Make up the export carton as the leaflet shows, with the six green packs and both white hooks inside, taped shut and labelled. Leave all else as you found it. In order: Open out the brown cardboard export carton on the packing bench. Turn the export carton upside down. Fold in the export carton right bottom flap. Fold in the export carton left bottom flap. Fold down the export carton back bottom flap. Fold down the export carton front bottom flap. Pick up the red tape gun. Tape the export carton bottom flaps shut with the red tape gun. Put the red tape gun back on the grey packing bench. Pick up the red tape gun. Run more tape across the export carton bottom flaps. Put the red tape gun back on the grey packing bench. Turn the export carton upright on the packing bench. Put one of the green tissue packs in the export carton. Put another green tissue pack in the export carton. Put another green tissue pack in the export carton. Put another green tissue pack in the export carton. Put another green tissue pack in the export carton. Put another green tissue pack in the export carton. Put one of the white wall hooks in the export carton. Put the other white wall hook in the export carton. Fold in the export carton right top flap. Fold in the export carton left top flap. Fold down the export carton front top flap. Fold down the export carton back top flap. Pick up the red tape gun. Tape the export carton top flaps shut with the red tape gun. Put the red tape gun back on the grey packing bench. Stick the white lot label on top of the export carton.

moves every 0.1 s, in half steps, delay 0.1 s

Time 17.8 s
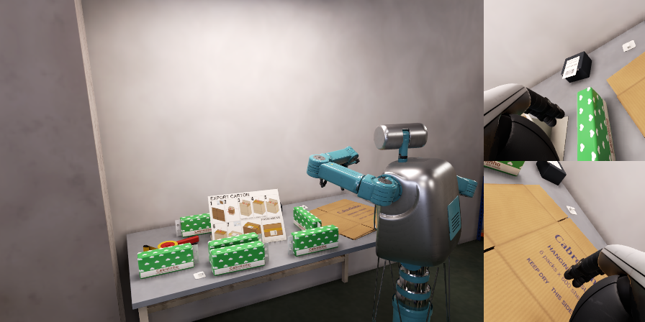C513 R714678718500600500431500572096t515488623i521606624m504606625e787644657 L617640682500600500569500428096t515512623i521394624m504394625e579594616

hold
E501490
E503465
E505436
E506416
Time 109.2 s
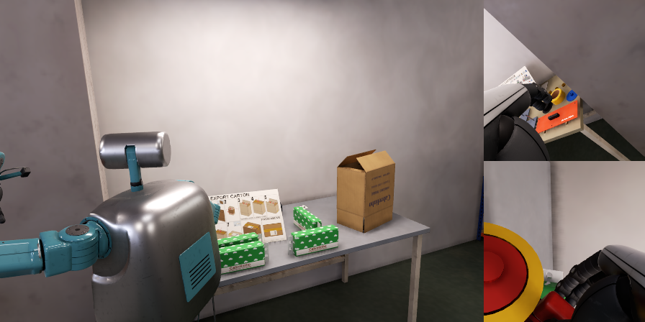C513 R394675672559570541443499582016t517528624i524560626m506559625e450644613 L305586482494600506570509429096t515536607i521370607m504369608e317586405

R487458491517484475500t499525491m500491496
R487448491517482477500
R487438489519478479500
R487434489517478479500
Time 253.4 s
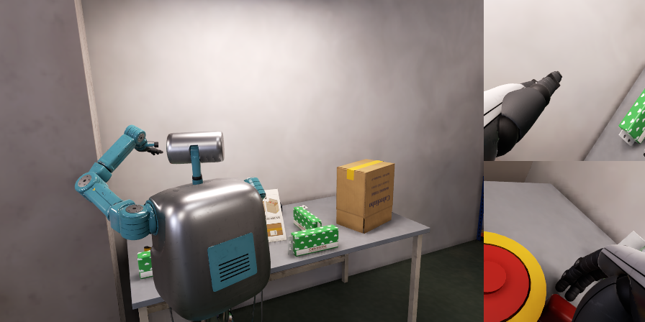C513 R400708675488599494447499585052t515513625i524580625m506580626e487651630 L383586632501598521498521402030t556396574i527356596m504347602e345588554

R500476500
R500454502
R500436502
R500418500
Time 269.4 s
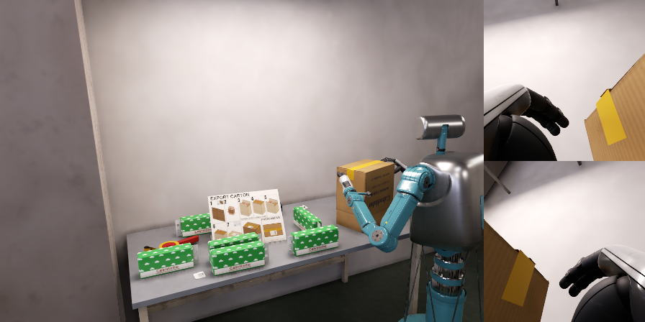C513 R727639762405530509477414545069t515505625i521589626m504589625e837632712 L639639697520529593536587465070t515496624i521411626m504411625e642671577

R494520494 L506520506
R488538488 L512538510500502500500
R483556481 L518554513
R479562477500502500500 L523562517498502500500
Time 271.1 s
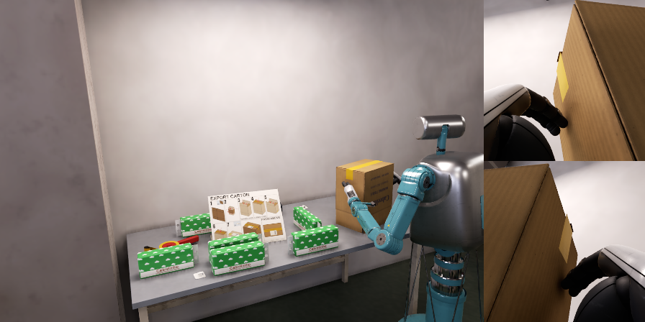C513 R718656753405530511478414545068t511506624i519590625m504589625e831648709 L648656704521531593534587464069t509494624i519410625m504411625e650677581

R488480494494500498500t511495500 L508482510496500494500t514504500
R488468496488498494500t512496500i505500501 L508468512490502488500t515503500
R486458498482498489500t513497500i505502501 L508458514485502484500t516502501
R484462501475498485500t513498500 L507462516479502481500t516501501i503499501
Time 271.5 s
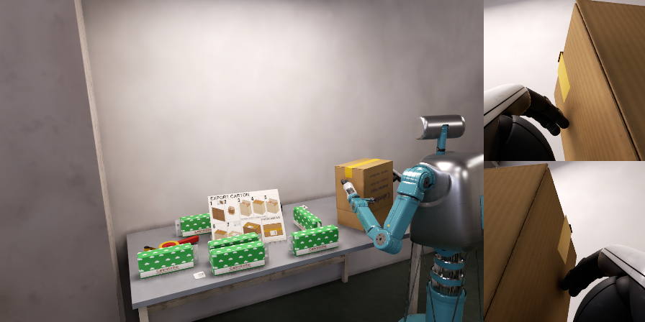C513 R718652755407535510475417550070t512503624i520587625m504589625e832647709 L648652705522535591538583459070t511497624i520413625m504411625e650678583

R480472499471498483500t513498500i505503500 L507472518475502479500t517500501i504498501
R482482499471498483500t514498500i504503500e449596464 L507480520473502477500t517499500i504497500
R486488498469498483500i505504500e443582476 L509486522471504475500t517499500i504496500
R486498500467500483500t514498501e450546500 L511492522471504475500t510499500i502498500
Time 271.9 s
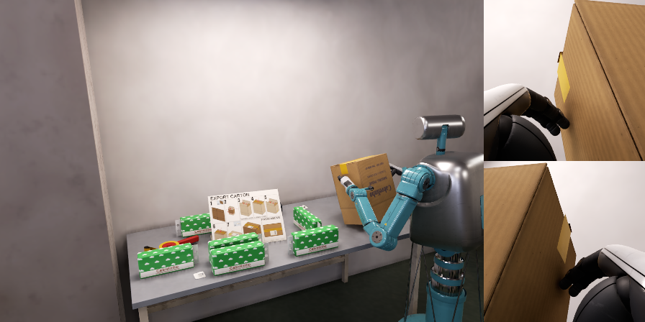C513 R717647756413549502464433565069t513504624i521588626m504589625e829655705 L646647707528549583548567444070t512497624i521413625m504411625e648678591

R482504503467500483500t514498501e463518517 L509500520473502475500t505495501i500502500m500502500
R482508501469500483500t514497500e469502525 L509508520473500475500t504496501i500501500m500501500
R484512501469500483500t514497500 L509512520471502477500t505498501
R486516502467500481500 L511514518471502477500
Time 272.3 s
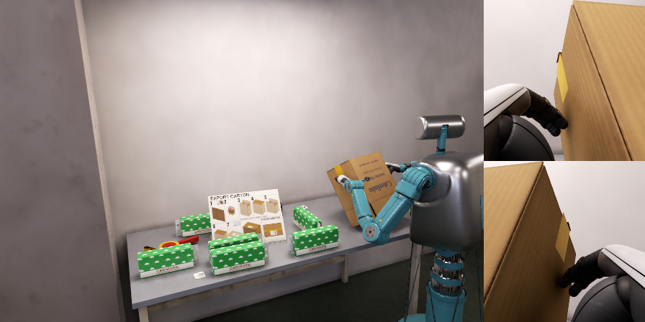C513 R716648758421560490456455578069t515505624i523589626m504589625e822658708 L645648710537560570557545431068t507495624i518412625m504412625e644675600

R486520502467500481500t514497500i502504499 L509518518471502477500t508500501i503501501
R486526500467502481500i501504499 L509524518473502477500
R486534498467502481500 L511532516473502479500i503501500
R486540498467500481500i500503500 L510538514471502479500t509498501i503502500
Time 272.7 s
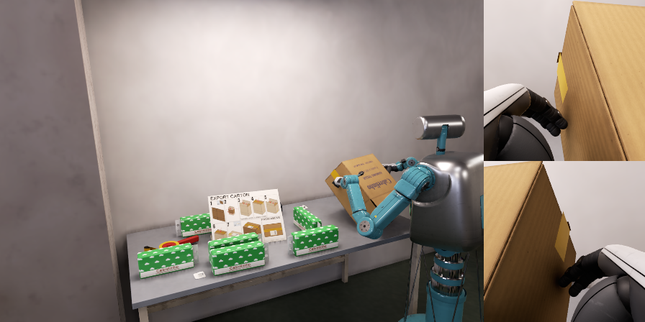C513 R715653760430568476452480585071t515504625i523590625m504589625e818655714 L644653712547568556562520424068t506494624i518411626m504412625e640672608

R486544498467500483500 L510542514471502477500t509497501i503504500m500501500
R488548498467502483500t513499499i500502500 L510546514471502477500i503503501
R488550498467504481500 L510550514473502477500t509498501
R488554496467502481500i500502500 L510554514473502479500t509500501i503503500m500499500
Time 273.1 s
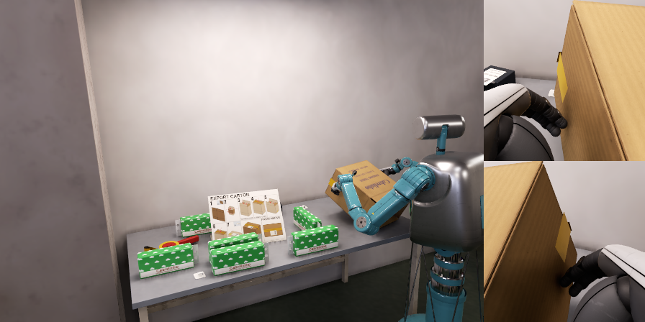C513 R715663761440570461451506587072t515503624i522590625m504589625e813654718 L644663713558571540562492422067t506493624i518410625m504413625e638669614

R490560496467502481500t513500500i500501501 L512560512471500479500i503503500
R492564494467502481500t513500500 L514562510471500479500t509501501i503502500
R492566494469504481500 L514564510473500479500
R490560492473504483500t513501500i501499500 L512558508477500483500t509502501
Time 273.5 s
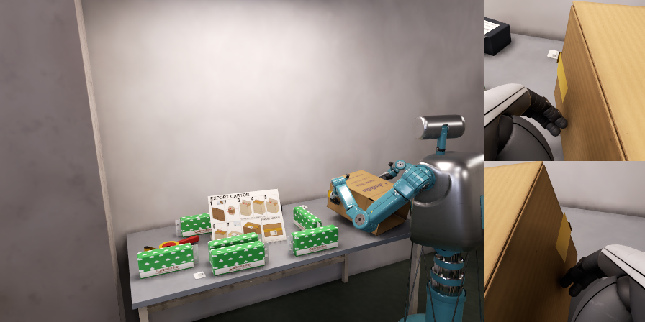C513 R716676761451568446454532582072t515503624i521591626m504589625e806654721 L644676714569568524559466427068t506494624i518410625m504412625e638667619

R490552492478502487500 L512550508482500487500
R490542492484502491500 L514540508488500490500i502501500
R490534492i501498500 L514532506496500494500t509501501
R490528492496502498500 L514526506500500496500
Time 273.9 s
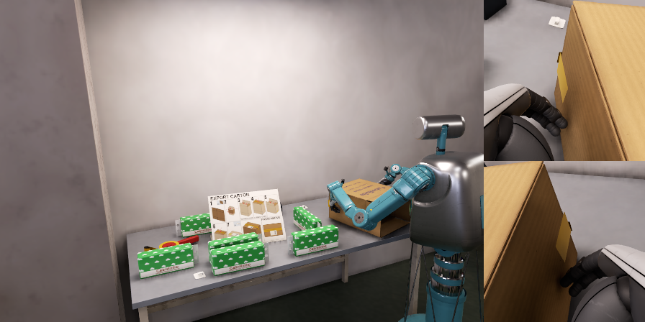C513 R716686761456564437458547577072t515503624i521591625m504589625e800655722 L644686714575565515555452432068t506494624i518411625m504412625e640667622

R490526492496502498500t513502501 L514522506500500496500
R490520492i501497500 L512518506
R488512492498504500500t513503501 L512514506
R488508490t512502500 L514512504i502500501
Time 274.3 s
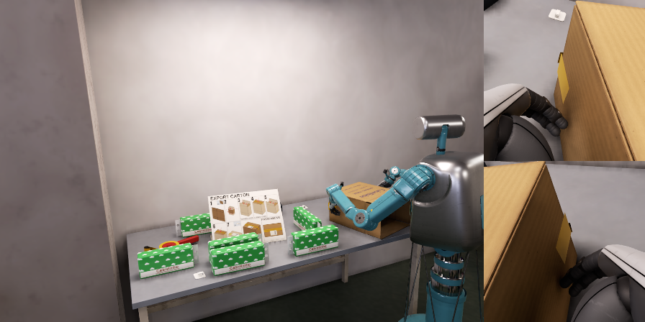C513 R716690761457563436458549576073t515501624i521589625m504589625e799656722 L644690714576564515554451432069t507496624i519412625m504412625e640667622

Rt503505501i500498500m500499500 Lt508498501i502501501
Rt501510501i499495501m500497500 Lt508497501
R488506490500502498500t500511501 Lt507494501i502502500m500501500
Ri500495500 Lt507493501i501504500
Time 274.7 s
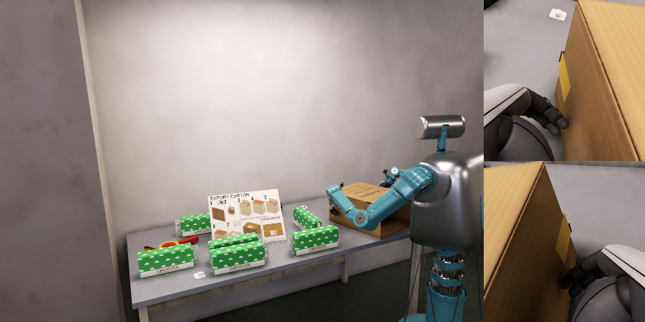C513 R716690761456563436459549577070t513503625i520588626m504588625e799656722 L644691714576564515554451432070t508497624i520412626m504412625e641667622

Rt503508500 Lt507492501i501504500
R494506492t504504500i501497500 L512504504498500498500t507494501i501502500
R500504496t504499500i502501500m500503500 L508504500t507498501i501499500m500497500
R508504502t504494500i502505500m500506500 L500504496t507503500i501495500m500495500
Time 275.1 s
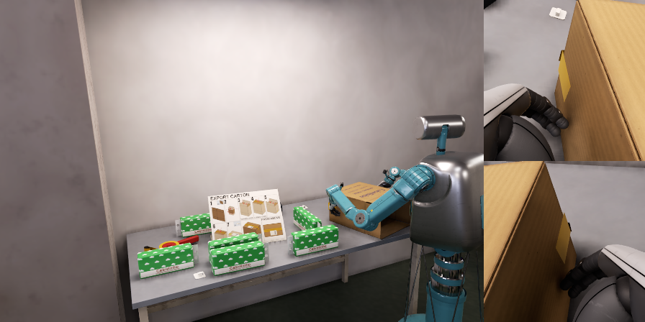C513 R716691761456564436459549577064t511508625i520587625m504587625e799656722 L644691714576563514554450432069t508496624i520412625m504412625e640667622

R516502507t503492500i501506500m500506500 L490502490t507504500i501495500m500495500
R522500513t503492500i500506500 L480498487t506504500i501496500
R525498517t501497500i500502500 L473498483t502502500
R520498513 L477500485t500501500
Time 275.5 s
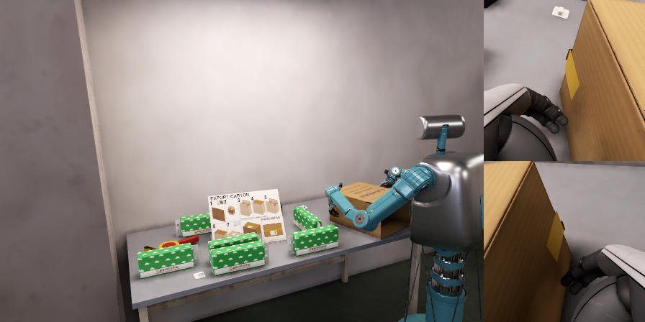C513 R719691763456563436459549577078t515500625i521594625m504593625e800656722 L642691712576563514554450432077t516499624i521407625m504407625e640667621

R514498510 L486500490
R508500506
L496500498
hold
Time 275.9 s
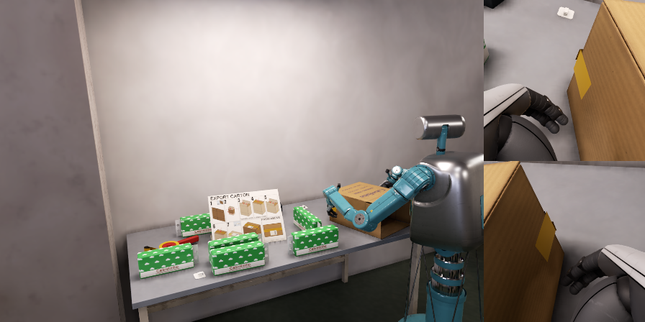C513 R722691765456563436459549577078t516500625i521593625m504593625e801655722 L639691710576563514554450432078t515500624i521407625m504407625e638667619

hold
R502500498504500504500 L500500498504500504500
R502498498508500506500 L502498498510500508500
R504496498516500511500 L502494496518500511500
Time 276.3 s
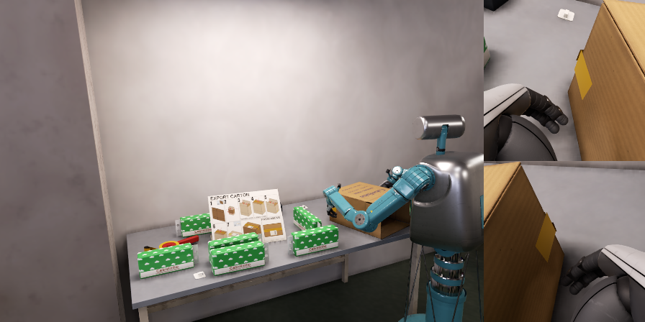C513 R722691764455564437458547578078t516500625i521593625m504593625e802655722 L639691710575564516555453431078t515500624i521407625m504407625e638667618

R506494496525500515500 L502494494524500513500
R506494494529500517500 L502494492529500517500
R506492494529500519500 L504492492529500519500
R506492494529500521500 L504492492531500519500
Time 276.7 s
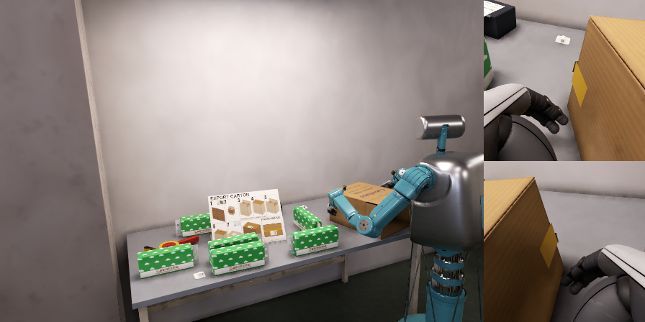C513 R723690764448569449454527585078t516500625i521593625m504593625e809657717 L639690709567569528559473424078t515500624i521407625m504407625e640671611

R506494494531500521500t500501500i500497500m500497500 L504494492531500519500t500496500i500503500m500503500
R504496492531500519500t500504500i500496500m500496500 L506496492531500519500i500502500m500501500
R502498490529500519500m500497500 L506498494531500519500t500489501i500507501m500504500
R500500488529500521500t499499500i500499500m500499500 L510502496531500519500t500497500i500502500m500501500
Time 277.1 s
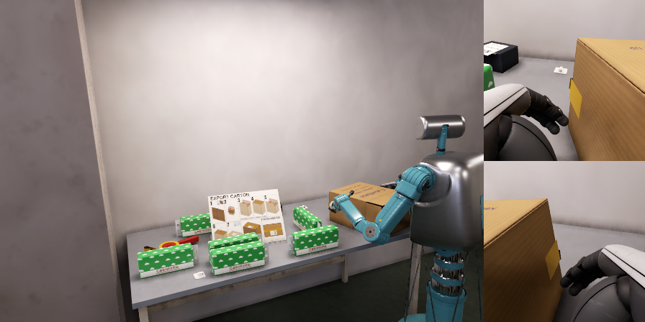C513 R723688763438570465452501588073t516502625i521590625m504590625e817661709 L639688708557570544561499421073t515497624i521409625m504409625e645676601

R498502488531500521500t500503500i500496500m500498500 L512502498531500519500t500492500i500505500m500503500
R498504488531500519500t500501500i500499500m500499500 L514502498531500519500t500503500i500499500m500501500
R496504486529500519500t500502500i500498500m500499500 L514504498531500517500i500498500
R496504486527500519500i500502500m500501500 L514504500529500517500m500499500
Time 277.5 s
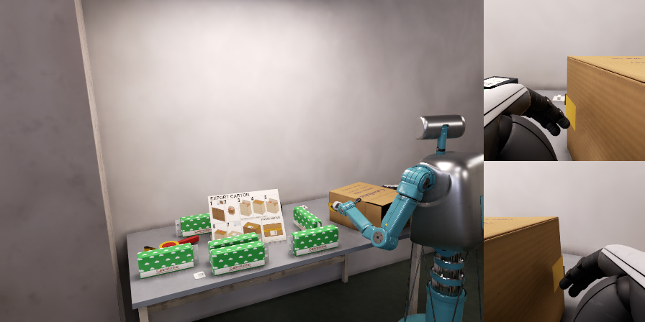C513 R723689761427566481454474585069t516504625i521588625m504589625e820665701 L642689708547566559559526424065t515492625i521412626m504411625e651679593

R494504488525500517500 L514504502525498515500
R490504488518500511500 L516504505518500511500
R486502486512500508500 L518502507512500508500
R482500487 L518502511
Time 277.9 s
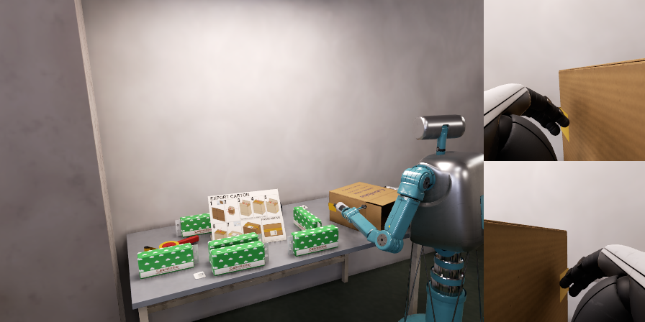C513 R721689759420560491458456579070t515504625i521589625m504589625e819671693 L644689709540560569556544430069t515495625i521411626m504410625e654681589

R482500487 L520500511
R484500491 L514500510
R486504490 L514502510
R488506492t506501500 Lt504497500i501503500m500502500
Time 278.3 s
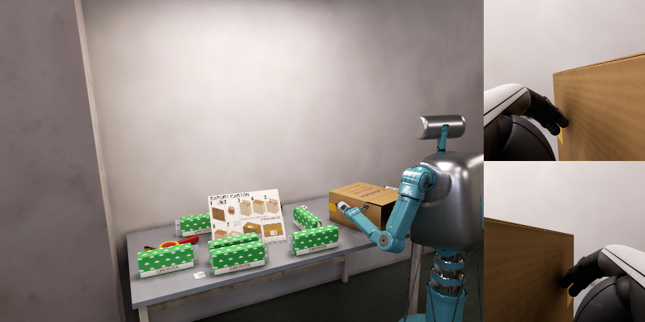C513 R718688757420560492458454578071t510504624i521589625m504589625e818672692 L647689710539560570555546431069t511495624i520410625m504410625e657682590

Rt508501500 Lt505495500i501504500
Rt509501500i501499500
Rt510501501 L512504506t505497501
R490504492t511501501 L512502506t505499501i502503501
R490492494496500500500t512501501 L510490506498502496500m500499500
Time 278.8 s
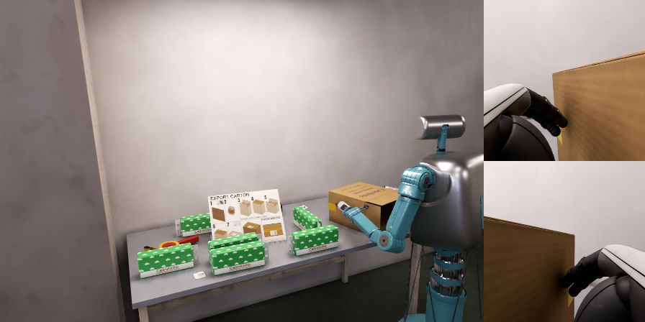C513 R718688757420560492458454578071t510504623i520590625m504589625e818672692 L647689711539560570556546431068t510494624i519410625m504412625e657682590

R488476494492500496500t513501501 L510474508494502494500t506500500i502502500
R488456494484500493500t514502501i502499501 L510456510488502490500t506501500
R490448496476500489500i502499501 L510446512479502485500
R490450498469500485500t515503501 L510448514473502481500
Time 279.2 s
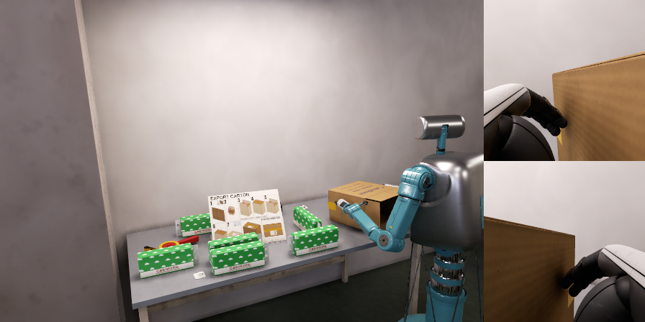C513 R718683757423562489456459580071t510503624i520589625m504589625e819669696 L647684711541562567557540428068t509494624i518410625m504411625e658682593

R488456500467500483500t516503500 L510454514471502479500
R490462500465502481500t511502501i501500500 L510460514471502477500
R490466498465502481500t506505501i500498500m500498500 L510464512469502477500
R492470496465502481500t504507501i500497500 L512468512469502477500
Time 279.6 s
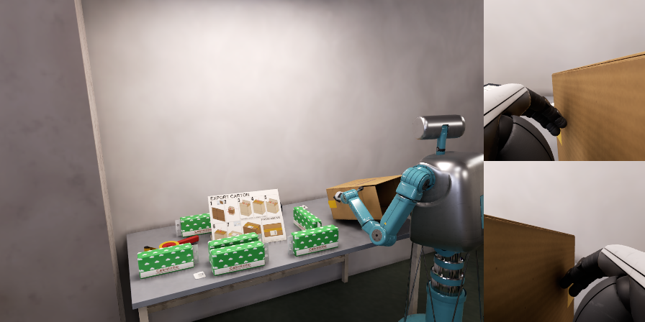C513 R718674758431568475452483586071t512504624i521590626m504589625e817664705 L646674712550568553561516422068t509494624i518410625m504411625e653680605

R492474496465504481500m500498500 L512474510469502479500t507501501
R492478496465502481500 L512478510469502479500
R494480496465502481500 L510480508469502477500
R494484496465502481500 L512482508469502477500
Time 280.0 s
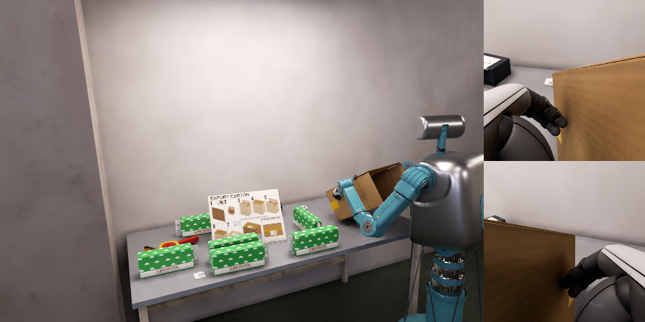C513 R718669758442570459453512588069t508505624i519591625m504587625e813658715 L647669713561570537561488422068t509494624i519410625m504411625e646674617

R494488494467502481500t507504501 L512486506467502479500
R494494492467502481500 L512494506467502479500
R496500492467502481500t508503501 L512500506469502479500
R496504492465500481500i502497501 L514502504469502477500
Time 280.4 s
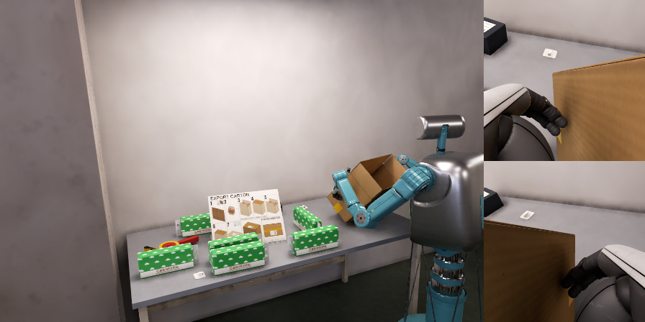C513 R719666758451567444458539582068t507506624i519591625m504587625e806653722 L647666713572567520557461427068t508494624i519409625m504411625e642666627

R496506492465500481500 L514502504467502477500e481464529
R496510490467502481500i502496500 L514508504467502479500e469458519
R494514490467502481500t508503500i502495500 L514514502469502479500e470458515
R496520490467502481500t508505500 L514518502469502479500e477462517
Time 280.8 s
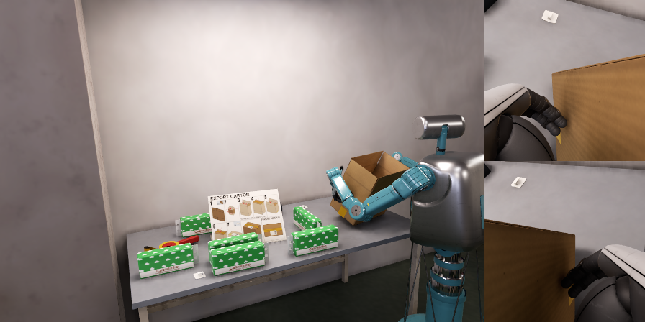C513 R720667757460558429466563570068t507507624i519591626m504587625e798649727 L648668712581558505548437439068t509493624i518409625m504411625e638659633

R496524488467500481500t508504501 L514522502469502479500e483464521
R496528488469500483500t508503501 L514526502471500481500e497474524
R496526488473502485500t508501501m500501500e472490509 L514524500473500483500
R496526488480502489500t508500501i502495501e484490507 L514524500482500487500
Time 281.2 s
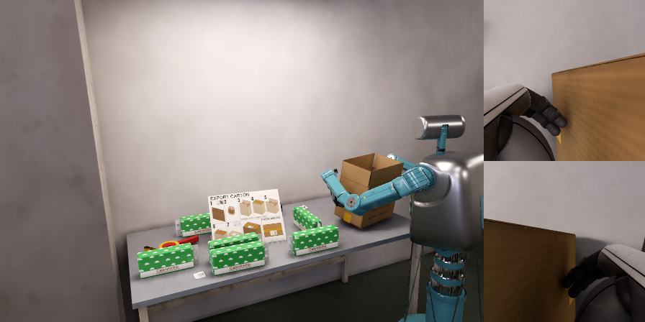C513 R722672756467545417477582553067t507507624i519592625m504587625e791647729 L649672711589545492538419455068t509493624i518409625m504411625e634651636

R496528492488500492500i502496501e488496504 L514524504488500490500
R492526492494500496500t508499501m500501500e490502500 L512524504
R492524492496502498500i502497500 L512522504498500496500
R492518492 L512516504498500496500
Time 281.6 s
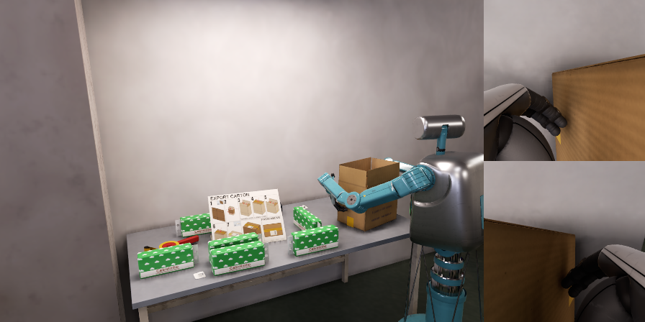C513 R722678755470538413482588544068t507507624i519591625m504588625e788645730 L650678711592538488532412465068t509493624i518409625m504411625e635650639

R492512494498500500500t508501501i502496500 L512510504
L512504504
hold
Rt508503501m500499500 L512502504
